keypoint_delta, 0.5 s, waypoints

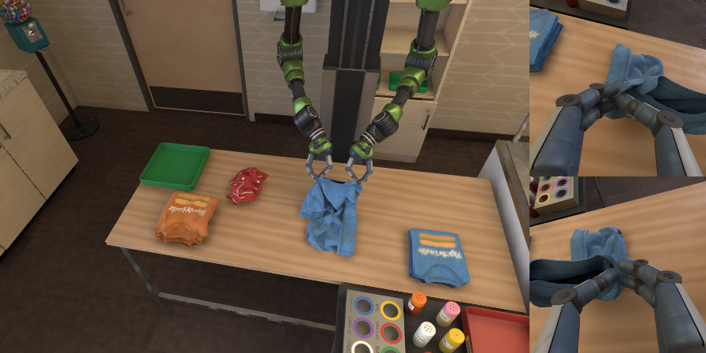R 147 1016 942, -14 71 -69, -95 10 29, 0, tips 0 -7 141, 12 8 144, -12 9 144. L 296 1014 909, -17 71 -68, -98 -9 15, 0, tips 0 5 141, 12 -6 144, -12 -6 144. Base. Camera 1190, -4 73 68, 100 6 0

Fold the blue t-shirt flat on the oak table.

R508536537500508509501508510t500522487i500480490m500482492 L509535537502510509502510510t500480488i500517491m500517490 B500500500
